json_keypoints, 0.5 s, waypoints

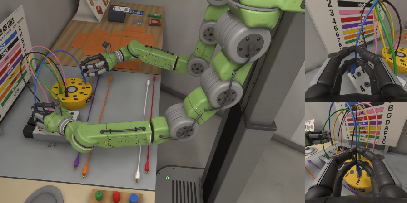R 600 -126 144, 81 56 -16, 56 -83 -9, 0, tips 18 -3 147, 18 7 148, -18 8 148, -18 -6 148. L 693 153 144, 81 -56 -15, -58 -81 -8, 0, tips 18 3 148, 18 -7 148, -18 -6 148, -18 5 147. Base. Camera 306 866 839, -2 -76 -64, -99 -5 9
{"right": {"points": [502.9, -193.6, 163.0, 594.5, -117.5, 145.0, 605.7, -134.0, 143.2], "thumb": [18.0, -3.5, 147.0], "index": [18.4, 6.7, 148.0], "middle": [-18.4, 7.7, 147.9], "ring": [-18.4, -6.1, 147.6]}, "left": {"points": [596.1, 220.6, 162.9, 687.7, 144.9, 143.6, 699.3, 161.1, 145.2], "thumb": [18.2, 3.3, 147.6], "index": [18.4, -6.8, 148.5], "middle": [-18.4, -5.8, 147.6], "ring": [-18.4, 5.2, 147.1]}, "base": [0.0, 0.0, 0.000]}

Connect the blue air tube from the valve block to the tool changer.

{"right": {"points": [509.8, -186.6, 161.3, 601.2, -110.2, 143.3, 612.7, -127.1, 141.6], "thumb": [18.3, 17.7, 134.9], "index": [18.4, -24.6, 128.5], "middle": [-18.4, -24.4, 128.3], "ring": [-18.4, 24.7, 128.3]}, "left": {"points": [604.0, 212.7, 161.3, 695.5, 136.9, 141.7, 707.2, 153.3, 143.4], "thumb": [18.3, -19.1, 134.3], "index": [18.4, 25.6, 128.2], "middle": [-18.4, 24.2, 128.4], "ring": [-18.4, -24.2, 128.5]}, "base": [-0.1, 0.2, 0.000]}
